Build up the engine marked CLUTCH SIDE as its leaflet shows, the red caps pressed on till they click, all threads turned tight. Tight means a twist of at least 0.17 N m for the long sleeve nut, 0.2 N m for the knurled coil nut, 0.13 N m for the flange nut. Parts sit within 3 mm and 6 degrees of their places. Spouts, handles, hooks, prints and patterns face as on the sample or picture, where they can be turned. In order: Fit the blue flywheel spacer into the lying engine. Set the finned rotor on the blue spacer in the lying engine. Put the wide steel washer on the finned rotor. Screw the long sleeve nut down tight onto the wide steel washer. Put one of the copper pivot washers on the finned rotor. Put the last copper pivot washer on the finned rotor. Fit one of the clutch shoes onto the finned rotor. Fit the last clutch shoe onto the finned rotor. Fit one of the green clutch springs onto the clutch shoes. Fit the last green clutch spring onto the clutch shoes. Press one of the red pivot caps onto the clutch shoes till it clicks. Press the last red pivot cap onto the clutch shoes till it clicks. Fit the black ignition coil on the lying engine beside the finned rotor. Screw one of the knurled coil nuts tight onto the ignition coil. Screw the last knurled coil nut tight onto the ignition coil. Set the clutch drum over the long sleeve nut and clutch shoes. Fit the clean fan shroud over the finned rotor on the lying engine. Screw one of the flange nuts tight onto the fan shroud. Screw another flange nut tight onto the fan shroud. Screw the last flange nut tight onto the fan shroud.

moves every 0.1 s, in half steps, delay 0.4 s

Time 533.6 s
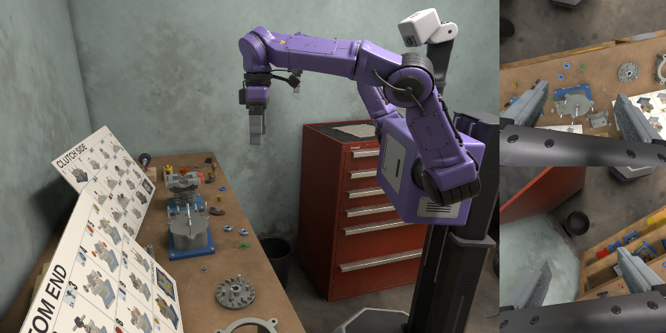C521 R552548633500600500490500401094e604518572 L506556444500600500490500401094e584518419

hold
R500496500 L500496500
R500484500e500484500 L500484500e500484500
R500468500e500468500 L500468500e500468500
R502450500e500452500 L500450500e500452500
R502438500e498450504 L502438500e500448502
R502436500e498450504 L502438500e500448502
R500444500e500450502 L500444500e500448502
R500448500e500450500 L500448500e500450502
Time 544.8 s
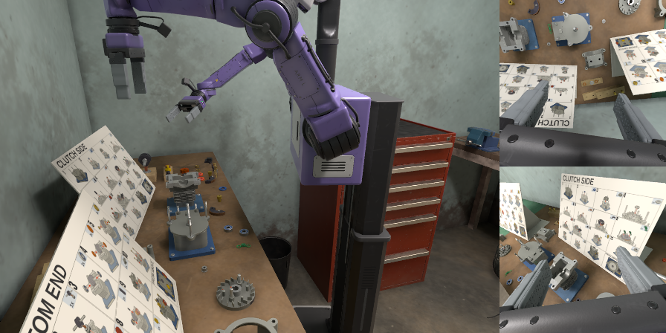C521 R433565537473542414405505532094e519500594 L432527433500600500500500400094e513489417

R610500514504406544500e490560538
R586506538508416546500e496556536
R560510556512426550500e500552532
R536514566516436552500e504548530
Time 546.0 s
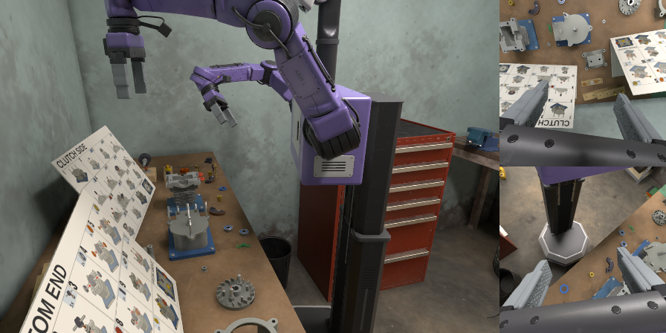C521 R477567541546580462478469407094e519527613 L432527433500600500500500400094e513489417

R464486568522492534500e516520512
R468484562522494530500e512518510
R472484558520498526500e514516510
R476482550518500522500e512512508
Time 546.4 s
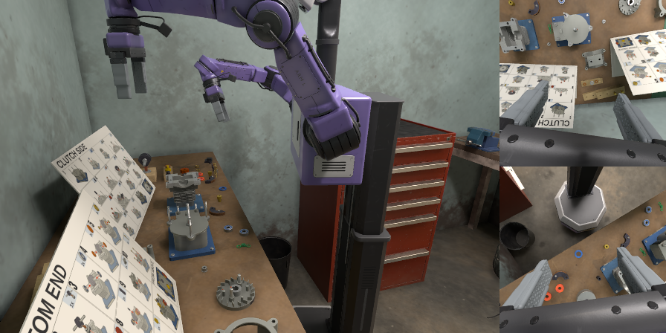C521 R471566555526594480495480402094e522532616 L432527433500600500500500400094e513489417

R482484542514500518500
R486486534510500514500
R490490524508500510500
R494494514
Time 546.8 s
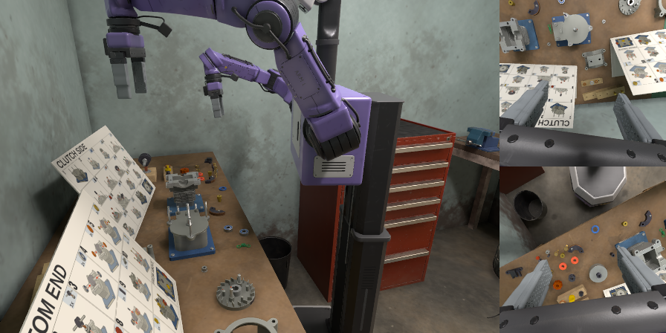C521 R465563566509599493500493400094e524535618 L432527434500600500500500400094e513489417

R498498506
R500500502502500502500
hold
hold
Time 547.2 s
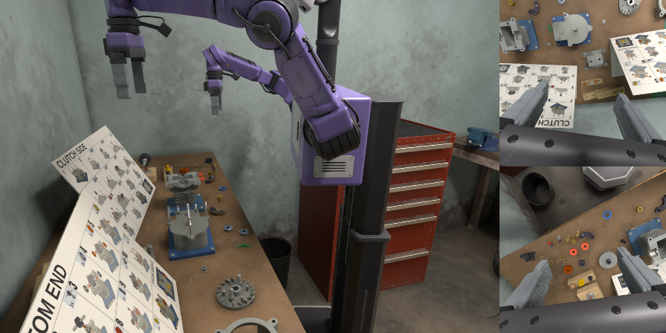C521 R463561572501600499500499400094e526535619 L432527433500600500500500400094e513489417

hold
R502516492 L510510492500516500500
R504536482500502500500 L520522482500534500500
R506564466500504500500 L536540468500558500500
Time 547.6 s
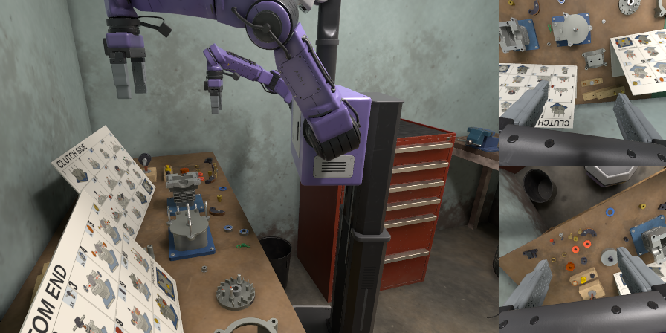C521 R462561573500600500500500400094e526535619 L432527433500600500500500400094e513489417

R508584456500506500500 L548552458500576500500
R510598448e490530502 L556560452500588500500
R512604446498506500460 L560564450500594500500e544528390
R512608444498506500460 L560566450500598500500
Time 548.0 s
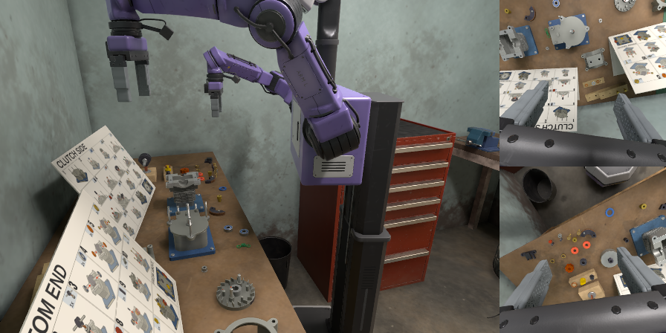C521 R463565571500600500500500400094e526536619 L434529432500600500488500401094e515488414

R510608446498506500462 L560568450500600498500e532564380
R510608444500506500500 L560566450500600498500e520594374
R512608446500506500500 L560566450500598498500e512620374
R512610446500506500500 L558564448500594500500e518624392
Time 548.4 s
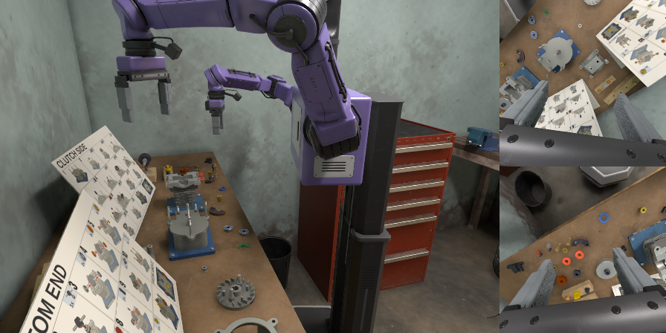C521 R465585561500600500495500400054e524542619 L446541422499600500433500426094e524492393

R510610450 L554562450500588500500e526608418
R508612460498504500500 L546552460500574500500e526588442
R506608472 L536538472498558498500e518570460
R504594486 L522522486498534498500
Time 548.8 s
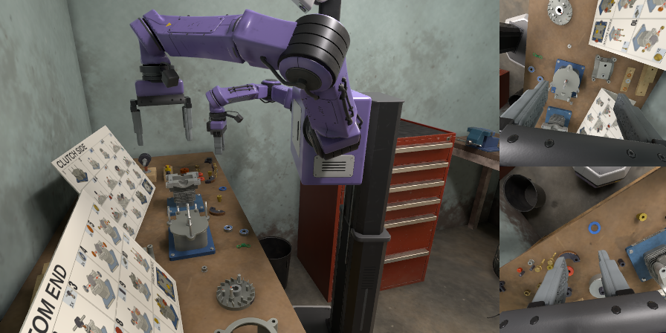C521 R466604551501600501492501400045e518545617 L456553414500600500403500477094e528511372

R502574496
R500544500500500502500
L500500500
hold
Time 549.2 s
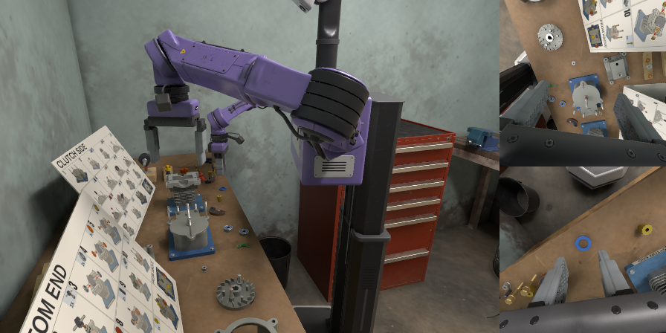C521 R468623545501600500490500400045e512551614 L463561408499600500401499516094e532524363

hold
hold
R500514502
R500530502
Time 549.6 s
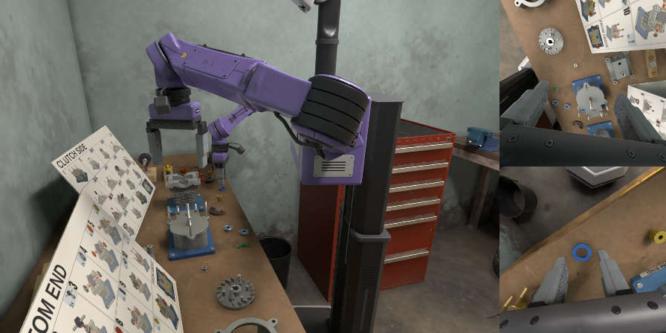C521 R468629545500600500490500400045e512553613 L463561408500600500402500517094e532525363

R502540502
R502540502
R500532502e498520496
R500526500e498514498
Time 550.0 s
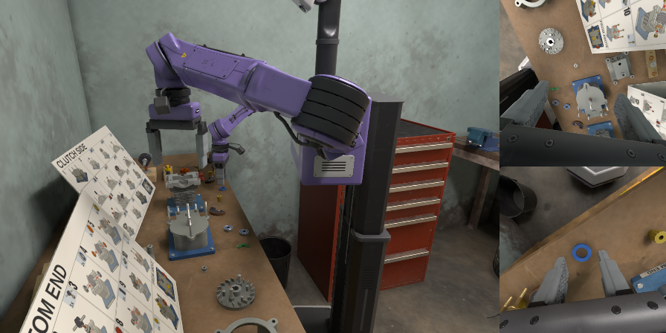C521 R468631545500600500490500400045e512553613 L463561407500600500401500517094e532525363

R500516500e500508500
Re500502500
R500504500500502500460
R500504500500502500460
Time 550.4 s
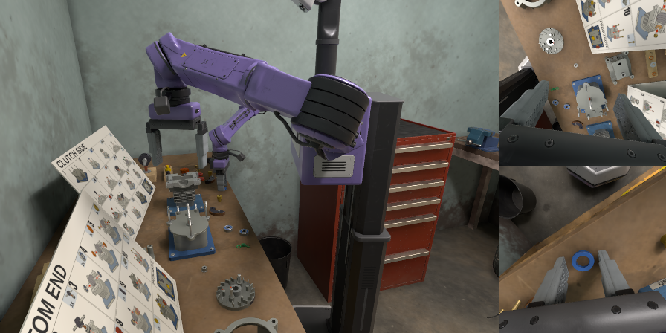C521 R468637545500600500490500400045e511556613 L463561408500600500401500517094e532525363

R500504500500500500466
hold
hold
hold
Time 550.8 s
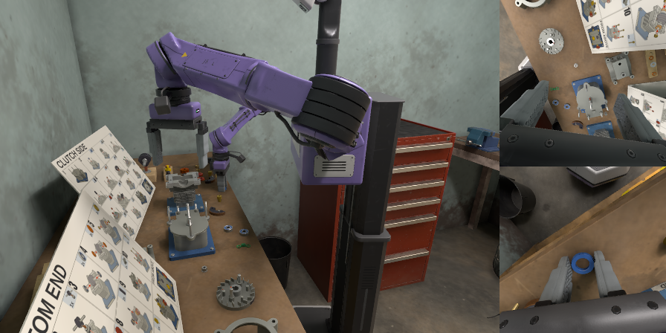C521 R468637545500600500490500401031e511556612 L463561408500600500401500517094e532524363

R500488500
R500468500
R498438500
R500416500
R500400500e514468512
R502392500e516468510
R500394500
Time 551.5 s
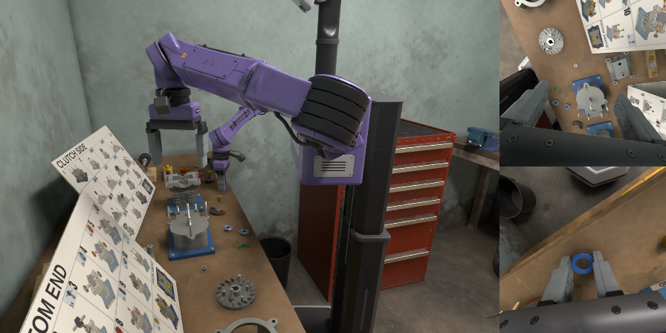C521 R468634545500600500490500401031e512554613 L463561408500600500401500517094e532525363

R500400500
R500418500
R500438500
R500464500
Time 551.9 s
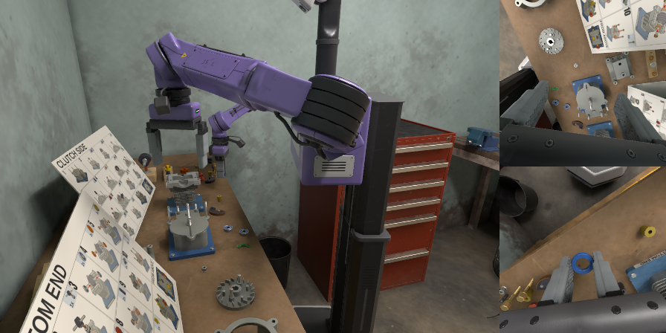C521 R468617545500600500490500401031e514548615 L463561407500600500401500517094e532524363

hold
hold
hold
B500500501
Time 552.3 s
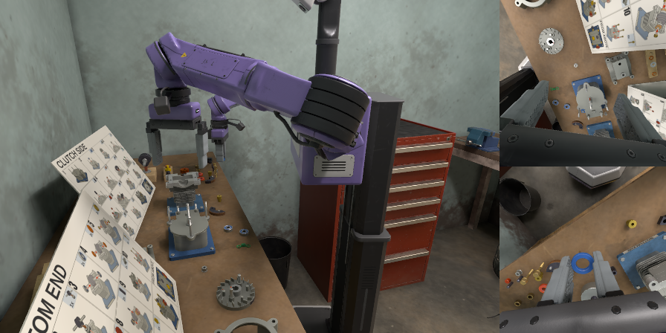C521 R468603545500600500490500401031e515544615 L463561407500600500401500517094e532524363

B500500507
B499500520
L502500498 B499500535
B498500549
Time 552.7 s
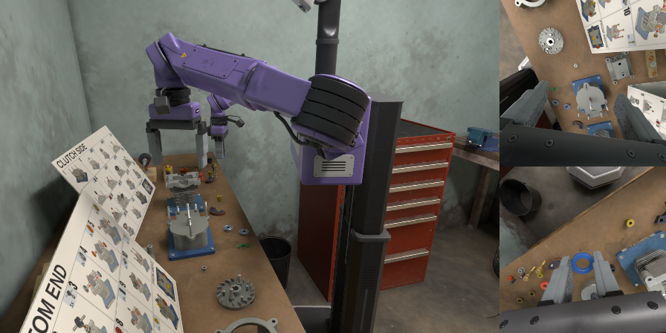C521 R468602545500600500490500401031e515543615 L463561408500600500401500517094e532524363

R500498496 B498500559
R500500496 L502500496 B498500568
B498500574
B497500578
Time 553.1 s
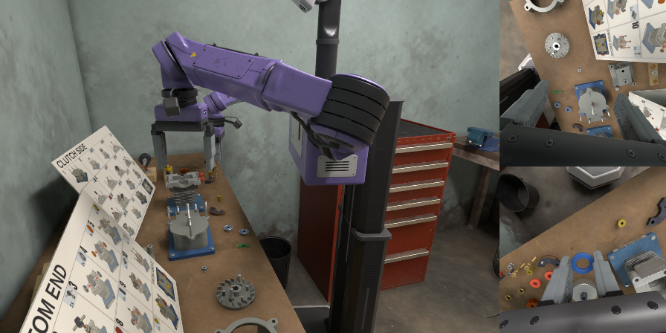C521 R464602537500600500499500400031e505543610 L471561399500600500400500508094e543525360

R500500500 B497500578
B498500575
B498500569
B498500561
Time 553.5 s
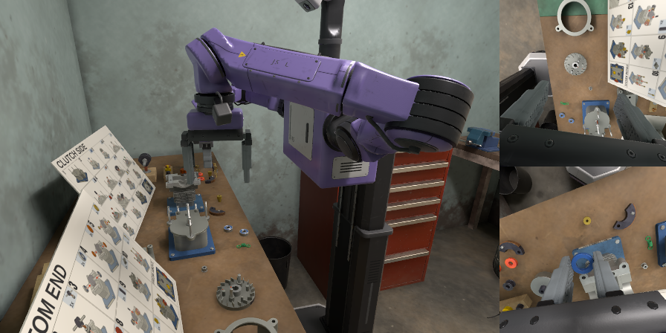C521 R458602517500600500517500401031e488543599 L490561383500600500400500490094e564525358

B498500550
B499500537
B499500523
R498500503 L496500502
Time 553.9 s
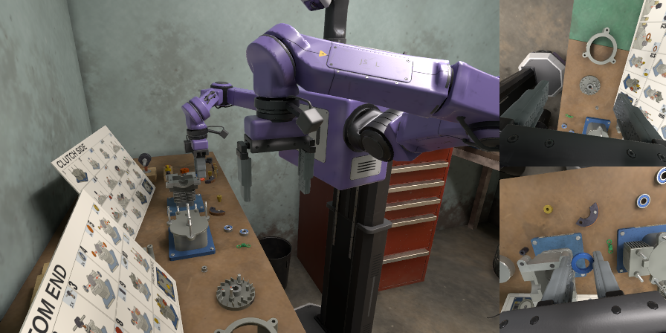C521 R456602491500600500539500408031e464543574 L518561368500600500405500468094e600525362

hold
R499500504
hold
hold
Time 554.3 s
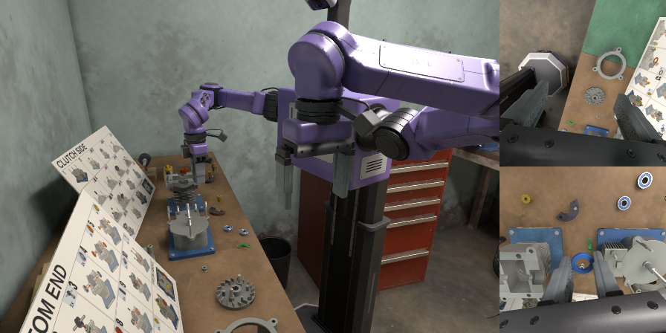C521 R457602482500600500546500411031e458543566 L529561364500600500408500460094e610525365

hold
L500500500
hold
hold
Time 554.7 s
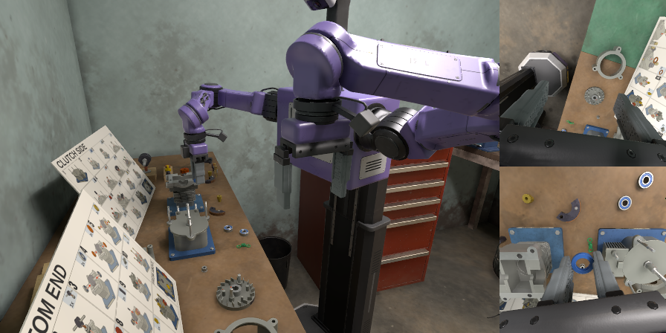C521 R456602483500600500546500411031e458543567 L528561365500600500408500461094e609525365

hold
hold
R499496483
R499494461
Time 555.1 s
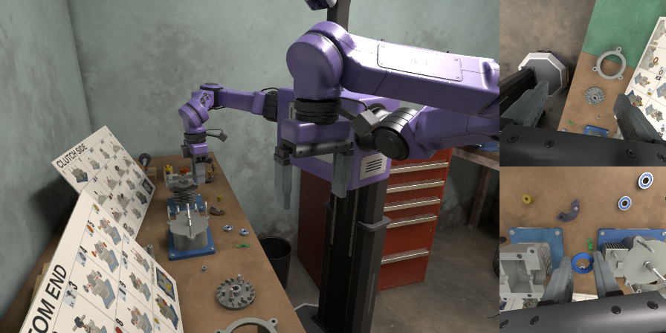C521 R456602483500600500546500411031e458543567 L527561365500600500408500461094e609525365

R497490434
R497486412
R497484398500502500500e470482402
R497484391e476484394
R497488391e482490391
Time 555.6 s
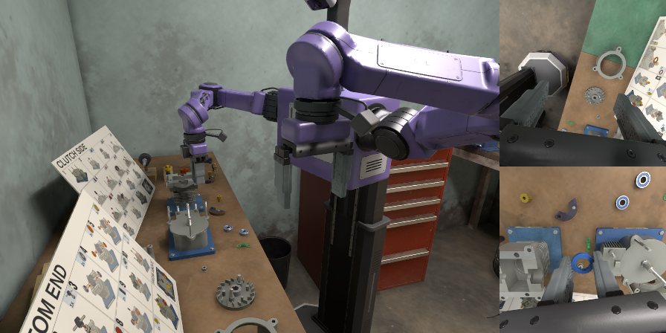C521 R456601479500600500546500411031e456542561 L528561365500600500408500461094e609525365

R497492394497502501500e490494398
R498496411
R499498432
R499498461
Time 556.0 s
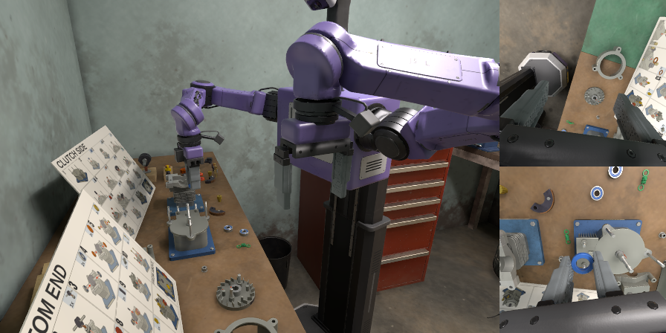C521 R456599464500600501545501411031e452539547 L528561365500600500408500461094e609525365

hold
R499500497
hold
hold
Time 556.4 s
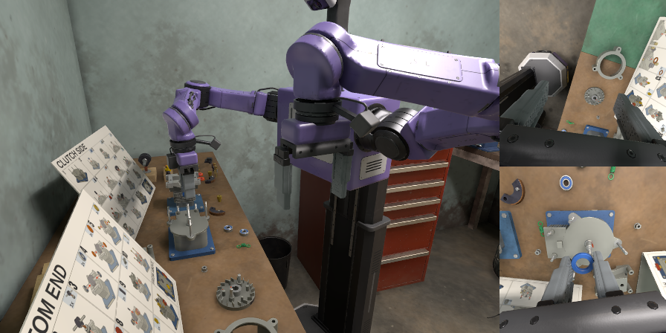C521 R455598448500600501544500410031e451538531 L528561364500600500408500461094e609525365

R499514502
R499532502
R499554502e496530495
R500564500e496534495
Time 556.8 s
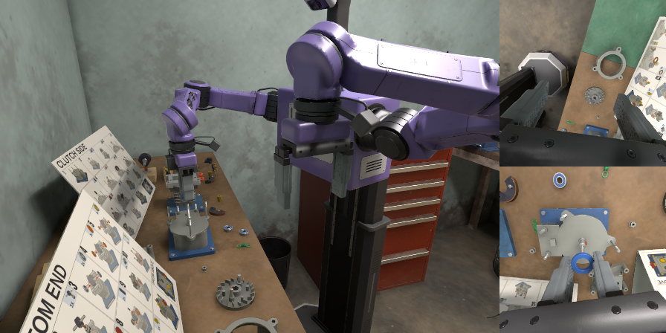C521 R455598445500600500544500410031e451538529 L528561365500600500408500461094e609525365

R500562500e496538495
R500552500
R500540500
R500532500
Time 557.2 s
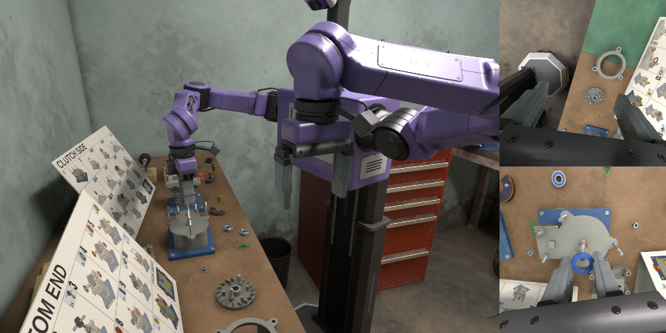C521 R455604446500600500544500410031e450542529 L528561365500600500408500461094e609525365

R500532500
R500534500
R501534503
R500528500
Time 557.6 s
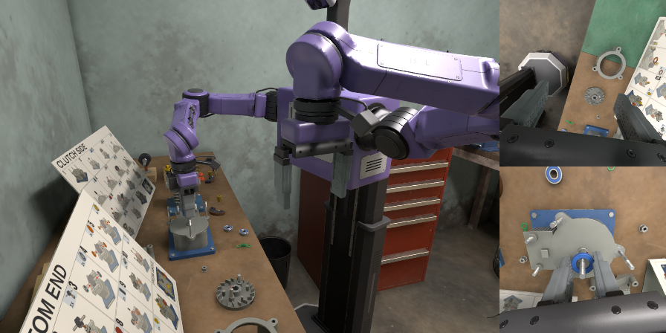C521 R455613446500600500544500410031e450546528 L528561365500600500408500461094e609524364

R500516500
R500508500
hold
hold
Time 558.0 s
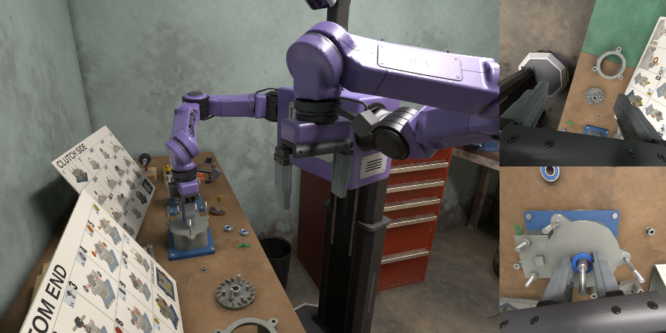C521 R455619446500600500544500410031e450548528 L528561365500600500408500461094e609524364

R500502500500500500511
hold
hold
hold
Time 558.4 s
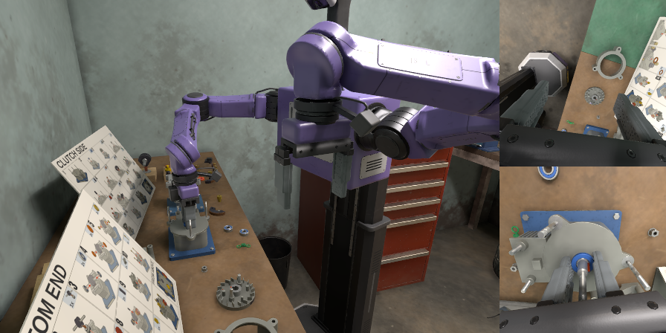C521 R455620446500600500544500410031e450549528 L528561365500600500408500461094e609524364

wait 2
R499480502e500496500 L490514508500494500500
R499454502e500482507 L479532517500486500500
R499418502e501464506 L463558531500474500500
R498394506500498500500e503448509 L452574541500466500500
R494384524500494500500e505444529 L443588547500460500500
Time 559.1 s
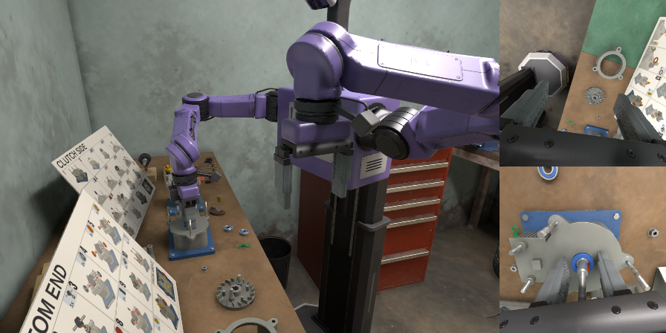C521 R455620446500600500544500410042e450549528 L527561365500600500408500460094e609524364

R487388546500488500500e506452549 L439594551500458500477
R478402574500480500500e508466576 L437596552499458502500
R471418593501476498500e512474589 L436596554501458503500
R468428605503472499500e517482599 L437596552501458503500
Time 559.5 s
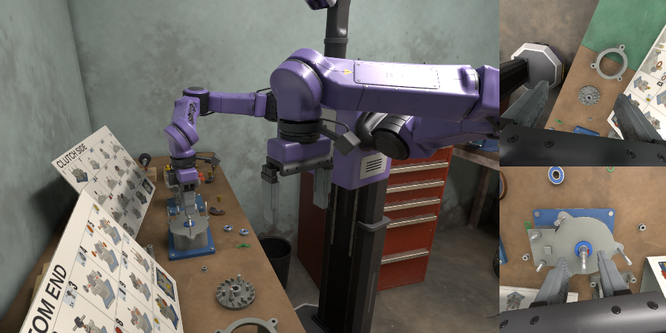C521 R455604447500600500545500411042e450541531 L520573371501600500417501444094e603523364

R467430610503472499500e522488598 L437596552501456503500
R467430610503472499500e527496598 L439598551501456503500
R465430609501472498500 L439598551501456503500
R468432608501472498500 L441598550501458503500
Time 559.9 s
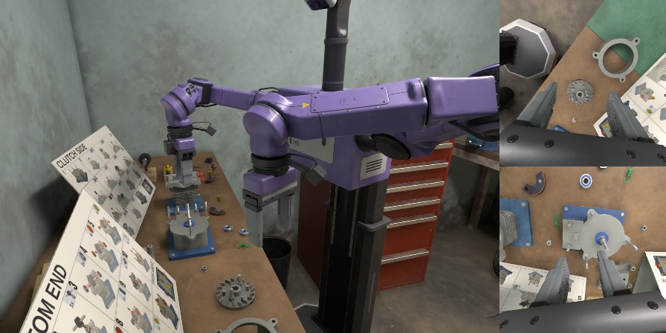C521 R450588461500600499557500418042e452536545 L509590380501600500434500425071e589520363

R466432607502472501500 L446596546499462502500e407520518
R468432605502472501500 L459586533500472500500
R470436602503472499500 L474570521502482501500
R475446586503476499500 L487544508
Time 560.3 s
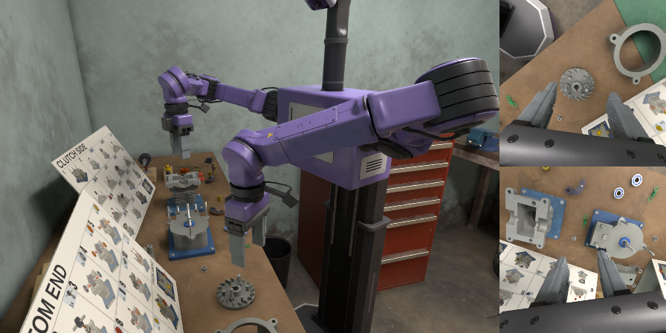C521 R444575480500600499570499428042e457535562 L498607389500600500456500410071e572520366

R482458565503482499500
R489476538
L501500498499500502500
hold
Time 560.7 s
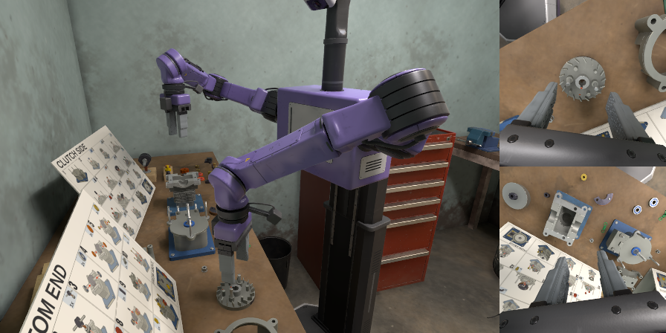C521 R439564498500600500581500441042e464535574 L492621394501600500469501405071e561524368

R498500499500500500500
hold
hold
L499512502
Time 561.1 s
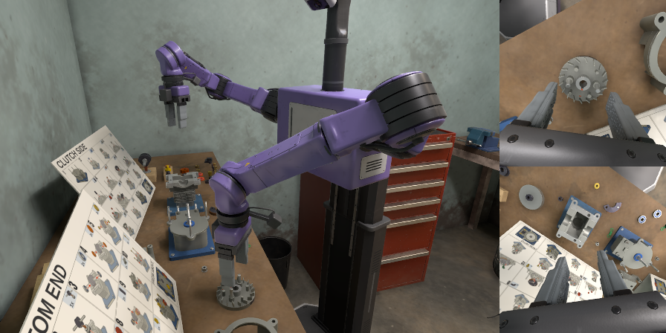C521 R438561503500600500583500444042e465536576 L492621394500600500469500405071e561525368

L499526502
L500540500
L501544498
L501538498e491524496
L500528500
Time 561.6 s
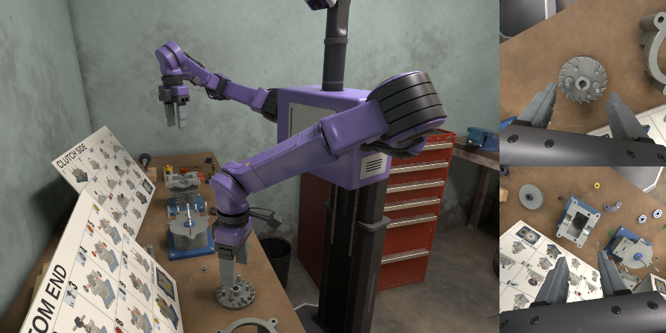C521 R438561503500600500583500444042e465536576 L492622394500600500469500405071e561525368

R502500501 L500514500
L500506500
hold
hold
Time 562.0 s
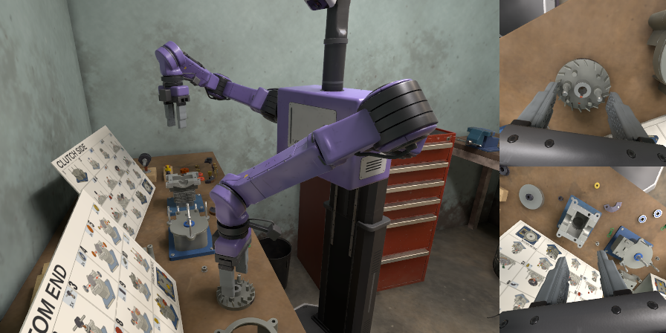C521 R438561503500600500583500444042e465536576 L492629394500600500469500405071e558529368

L500500500500500500460
L500500500500500500460
L500500500500500500460
L500500500500500500490
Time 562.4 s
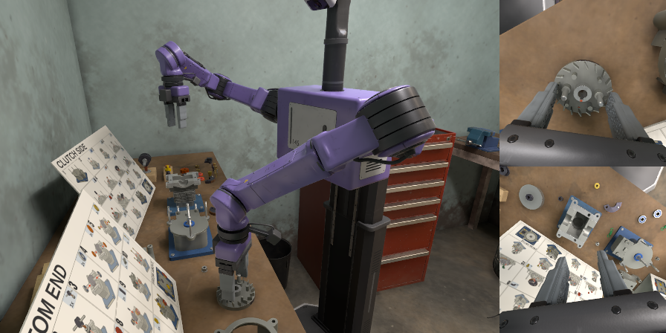C521 R438561503500600500583500444042e466536576 L492631394500600500469500405071e558529368

L500500500500500500490
L500500500500500500490
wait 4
L500480500
L500458500
L500426500
L502404501e532458502
L502386501e538454503
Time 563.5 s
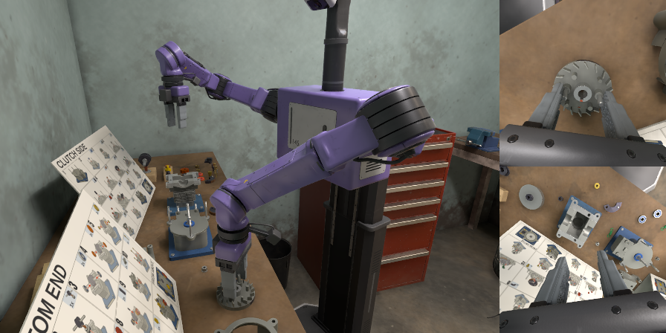C521 R438561503500600500583500444042e466536576 L492631394500600500469500405055e557529368

L500378500e536452507
L500380500e534452510
L500386500e530456512
L500404500
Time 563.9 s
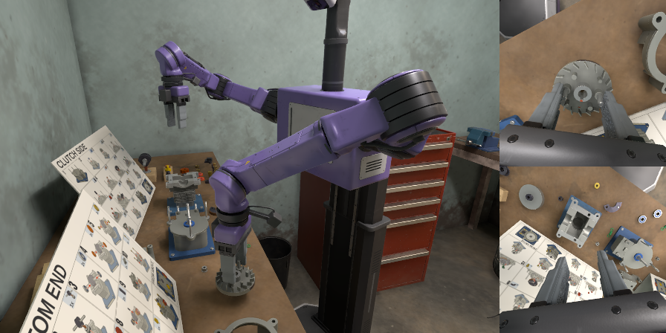C521 R438561503500600500583500444042e466536576 L492615394499600500469500405055e563522368

L500426500
L500456500
hold
hold
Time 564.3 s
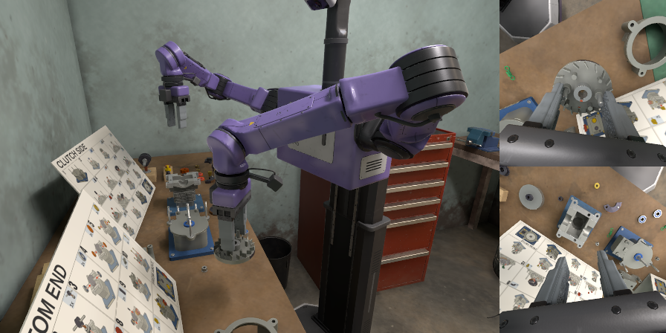C521 R438561503500600500583500444042e466536576 L492595394500600500469500405055e569514370

hold
hold
hold
B500500494
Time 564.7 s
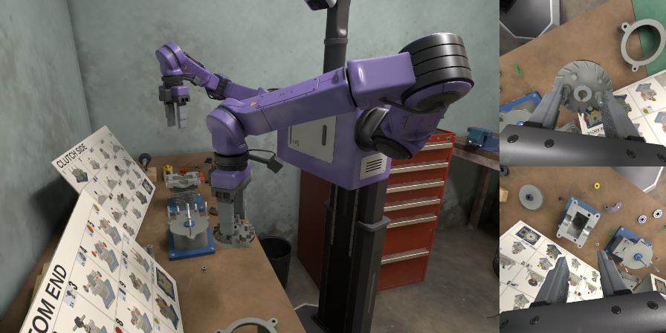C521 R438561503500600500583500444042e466536576 L492590394500600500469500405055e570512371

B500500484
B500500472
R500500504 L498498503 B500500461
B500500451
R500500504 B500500441
L500498504 B500500434
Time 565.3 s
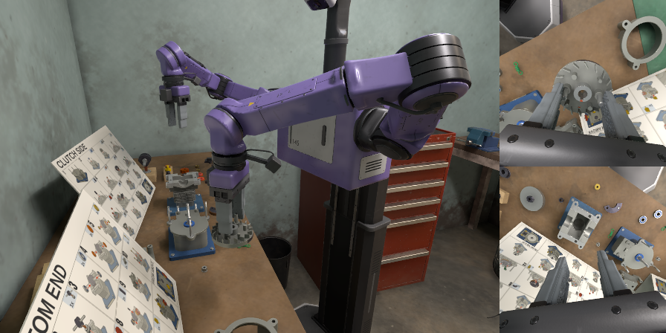C521 R438561506500600500582500442042e469536580 L490590395500600500466500406055e565512371

R501500503 B500500427
B500500422
B500500419
B500500418
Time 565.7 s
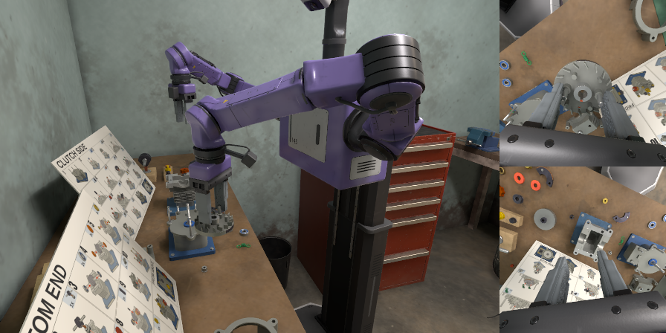C521 R441561523500600500574500432042e480536591 L478590407500600500455500411055e552512372

L500498500 B500500417
R502498500 B500500419
B500500422
B500500428
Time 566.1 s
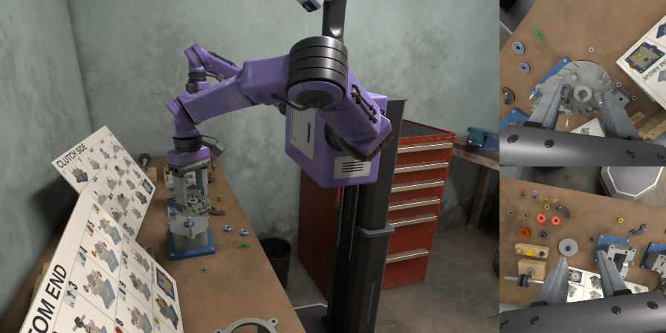C521 R451561551500600500557500418042e504536609 L462590429500600500436500423055e526512380

B500500434
B500500442
R499500496 B500500451
B500500461
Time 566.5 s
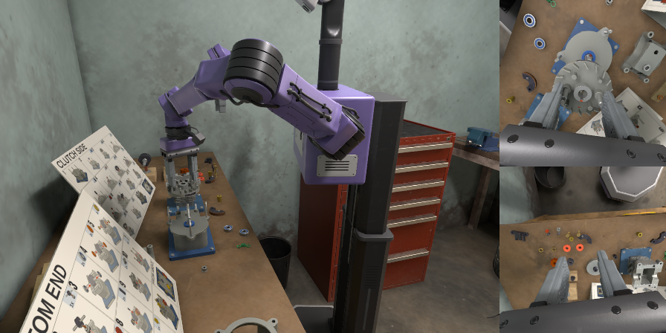C521 R471561580500600500534500406042e540536623 L450590460500600500419500442055e496512397

L501498496 B500500472
B500500484
R497498497
hold
